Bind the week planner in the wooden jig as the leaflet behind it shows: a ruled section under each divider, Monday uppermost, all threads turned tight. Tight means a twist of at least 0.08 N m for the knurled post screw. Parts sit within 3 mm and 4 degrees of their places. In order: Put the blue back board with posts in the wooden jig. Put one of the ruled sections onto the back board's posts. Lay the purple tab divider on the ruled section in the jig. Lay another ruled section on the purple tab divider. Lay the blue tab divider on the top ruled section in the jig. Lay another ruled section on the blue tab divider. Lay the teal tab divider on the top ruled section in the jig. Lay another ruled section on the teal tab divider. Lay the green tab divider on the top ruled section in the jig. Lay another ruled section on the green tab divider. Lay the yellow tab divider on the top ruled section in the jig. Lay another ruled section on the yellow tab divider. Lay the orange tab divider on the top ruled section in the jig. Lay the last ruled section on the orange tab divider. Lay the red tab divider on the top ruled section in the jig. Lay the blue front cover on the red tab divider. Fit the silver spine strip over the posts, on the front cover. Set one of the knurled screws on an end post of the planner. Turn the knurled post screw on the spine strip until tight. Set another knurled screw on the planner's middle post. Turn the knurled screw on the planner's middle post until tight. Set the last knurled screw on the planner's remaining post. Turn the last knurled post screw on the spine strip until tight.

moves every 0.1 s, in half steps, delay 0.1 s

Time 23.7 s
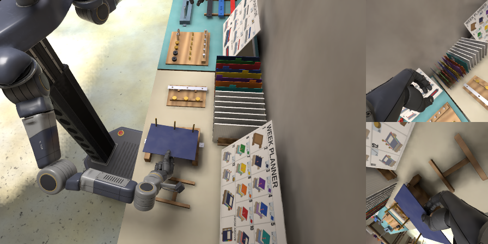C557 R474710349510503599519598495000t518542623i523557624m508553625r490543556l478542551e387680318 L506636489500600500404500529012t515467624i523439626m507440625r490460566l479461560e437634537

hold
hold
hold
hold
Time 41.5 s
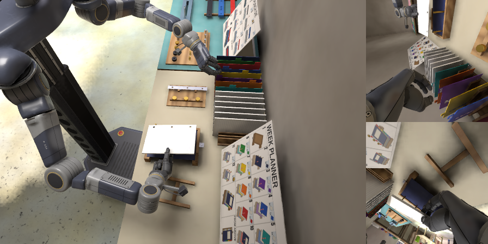C557 R474709351511497599506600503000t515538624i524553625m507554625r490543556l478542551e390682321 L530690442585552490512499599010t515466624i524441625m506441625r490460566l479461559e437662528

L498504501
hold
hold
hold
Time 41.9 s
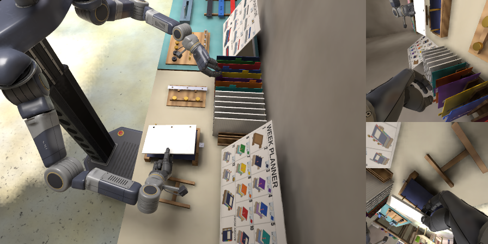C557 R474709351511497599506600503000t515538624i524553625m507554625r490543556l478542551e391682321 L530692442586550490511500599010t515466624i524441625m506441625r490460566l479461559e436664527

R501502511500500504500 L486508502497506499500
R502504523501500511500 L474520505494512501500
R502506528501500513500 L470534507490516502500
R501506526501500511500 L472542506489520501500
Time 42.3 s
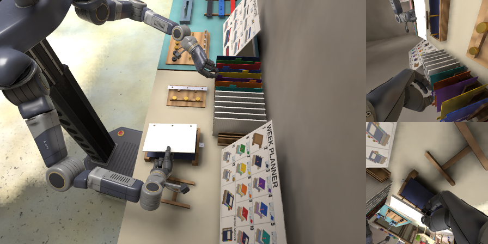C557 R475710354511497599501600503000t515538624i524553625m507554625r490543556l478542551e392682321 L527695443585550484517503598010t515466624i524441625m506441625r490460566l479461559e433665528

R500508515501498506500 L493538503491516500500
R498508505 L513530500494508501500
R497510499 L522520499
R497510499 L520514504497500499500t500496500i500503500m500505500e511508486
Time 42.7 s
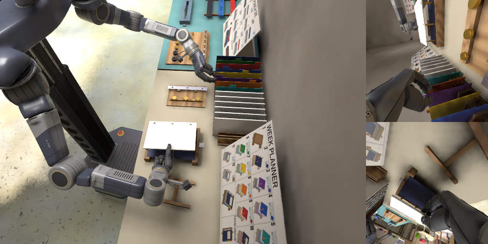C557 R475712356510497599496600503000t515538624i524553625m507554625r490543556l478542551e393682322 L527703443582550473526509596010t515466624i524441625m506441625r490460566l479461559e428677522

R498508501500502500500 L511506504t500495500i500504500
R496504502500504500500 L502500504498500501500t500495500i499505500m500506500
R496502500500506500500 L498498501t500496500i499505500m500506500
R496500500500506500500e490502498 L498498501t500496500i500505500
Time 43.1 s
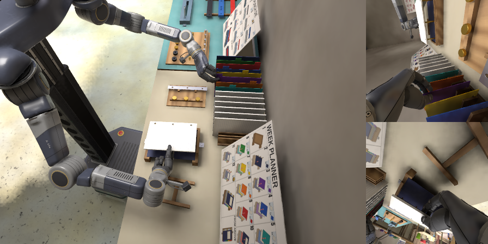C557 R475713356512497599496600503000t515538624i524553625m507554625r490543556l478542551e393683323 L529704444582549472526511596001t515461624i524445625m506446626r490460566l479461559e429678520

R497500499502506499500e492500497 L498496501t501495498i500502499m500503498
R497500499502504499500 L498490501t502484493i498506497m499507495r500500498l500499498
R498502501 L497470499502496499500t503473487i497511494m499512492r500500497l501500497
R498502501500498500500 L497448499505490497500t504471486i497513494m499514492r500500497l501500497
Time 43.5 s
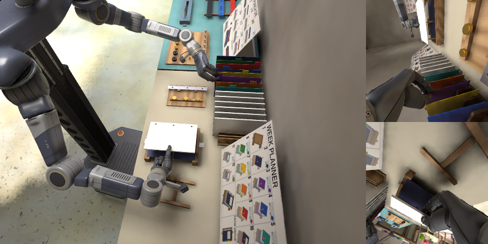C557 R475714356516497599496600504000t515538624i524553625m507554625r490543556l478542551e391683323 L529703443582549473526510596000t515459624i523447625m506448625r490460565l478461558e429677521

R498504501500496500500 L497438497508486498500m498515491r500500497l501499497e531426543
R500504500500496500500 L497438497511482499500r500500497l501499498e541404547
L496432495510484498500r500500497l500500498e537416532
R498500501 L495412494504490498500r500500497l500500498e525442517
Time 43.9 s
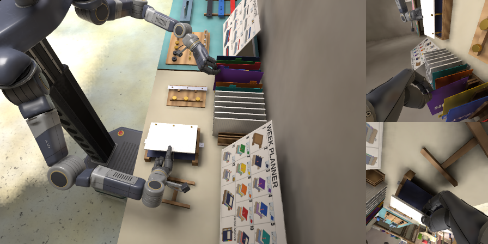C557 R475715356513497599496600504000t515538624i524553625m507554625r490543556l478542551e392683322 L529690444585550486515503599000t515458624i524448625m506448625r490460561l479460555e435663529

L497394497500494500500e524448509
L498388501r500499497l500499498e522444510
L498394501e521442508
L497416499
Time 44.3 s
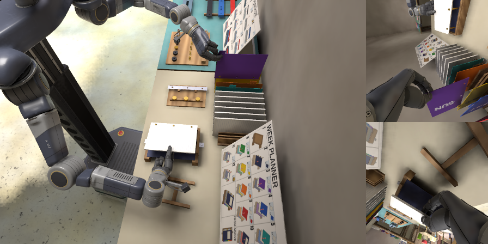C557 R475715356513497599496600504000t515538624i524553625m507554625r490543556l478542551e392683322 L529668443586550489511502599000t515458624i524448625m506448625r490459558l479459552e439650533

L497442499t503473486m499514492r500499499l500499499
L497470499
hold
L498498501r499499499
